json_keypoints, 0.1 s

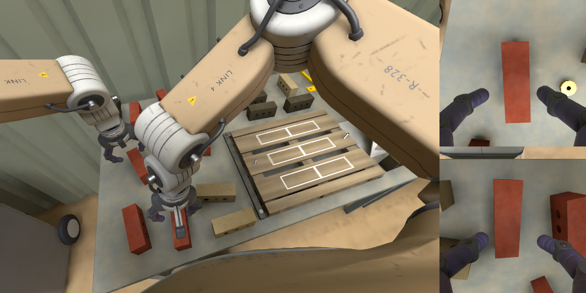R 263 40 118, 1 16 -99, 6 98 16, 53, tips 0 -35 146, 0 35 147. L 503 144 113, 18 6 -98, 31 -95 0, 52, tips 0 35 146, 0 -34 147. Base. Camera 88 -21 610, 57 -19 -80, -31 -95 0
{"right": {"points": [262.2, 20.2, 236.6, 261.0, 3.6, 112.2, 265.6, 75.8, 124.2], "thumb": [0.0, -34.8, 146.5], "index": [0.0, 35.0, 146.7]}, "left": {"points": [480.7, 137.5, 231.1, 513.9, 109.9, 113.4, 491.6, 178.8, 113.3], "thumb": [0.0, 34.8, 145.8], "index": [0.0, -34.2, 146.5]}, "base": [0.0, 0.0, 0.000]}

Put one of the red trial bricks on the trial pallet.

{"right": {"points": [261.8, 24.0, 233.3, 261.3, 8.0, 108.8, 265.9, 80.3, 121.2], "thumb": [0.0, -35.0, 146.5], "index": [0.0, 35.3, 146.7]}, "left": {"points": [480.8, 137.2, 231.1, 513.9, 109.9, 113.3, 491.6, 178.7, 113.3], "thumb": [0.0, 35.7, 145.8], "index": [0.0, -34.1, 146.8]}, "base": [0.1, 0.2, 0.000]}
